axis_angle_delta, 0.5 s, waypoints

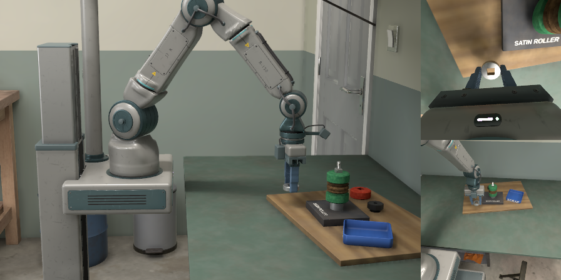R 497 -156 70, 0 0 -100, 9 -100 0, 43. Base. Camera 193 -1747 549, 5 98 -22, 100 -5 0

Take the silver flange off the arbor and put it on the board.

position: -0.2 0.1 -4.3; rotation: -0.21 0.74 0.63 0.1; gripper: 5.8
base: 0.0 0.0 0.0
